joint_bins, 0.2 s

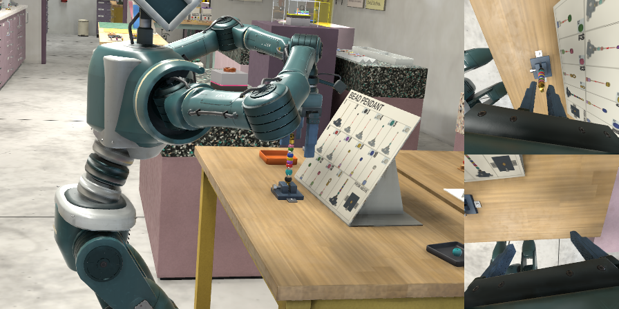R joints 116 78 -89 131 -67 107 -123, 297 -301 1054, 0 -1 -100, 0 -100 1, 110. L joints 112 10 -100 90 -68 84 -48, 424 -24 1019, 0 0 -100, 83 -56 0, 22. Torso joints 358. Base. Camera -395 -1645 1383, 36 90 -23, 93 -36 6

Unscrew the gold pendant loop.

128 128 128 128 128 128 128 255 121 129 137 128 120 135 48 50 128 128 128 128
